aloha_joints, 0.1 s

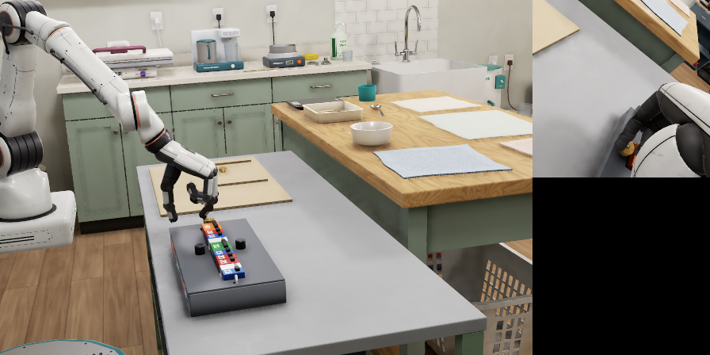R joints 49 13 111 29 48 -91, 491 -332 84, -6 1 -100, 100 3 -6, 36, tips 21 19 176, 25 91 175, 9 62 105, -14 57 94, -30 56 85. Torso joints 406. Base. Camera 339 -1884 605, 20 94 -27, 97 -23 -5
[0.851, 0.229, 1.943, 0.499, 0.833, -1.589, 0.27, 0.021, 0.019, 0.176, 0.025, 0.091, 0.175, 0.009, 0.062, 0.105, -0.014, 0.057, 0.094, -0.030, 0.056, 0.085, 0.406, 0.000, 0.000, 0.000]

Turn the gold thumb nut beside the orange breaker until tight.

[0.849, 0.237, 1.935, 0.512, 0.812, -1.587, 0.43, 0.021, 0.019, 0.176, 0.018, 0.138, 0.176, 0.009, 0.062, 0.105, -0.014, 0.057, 0.093, -0.031, 0.056, 0.084, 0.405, 0.000, 0.000, -0.001]
